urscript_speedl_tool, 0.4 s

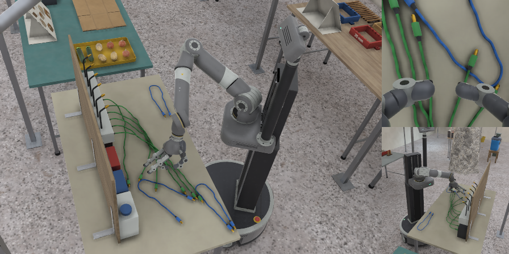R 39 1566 1157, -11 93 -35, -92 -23 -33, 27, tips 0 -26 158, 30 125 157, 0 24 160, -30 125 157. Base. Camera 2454, 7 73 68, 100 -9 0

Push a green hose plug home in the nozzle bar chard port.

speedl(in_tool([0.094, -0.077, 0.063, 0.37, -0.04, -0.47]), a=5)
rq_move(210)
set_thumb([0.000, 0.000, 0.000])
set_index([0.000, 0.000, 0.000])
set_middle([0.000, 0.000, 0.000])
set_ring([0.000, 0.000, 0.000])
set_base([0.000, 0.000, 0.000])
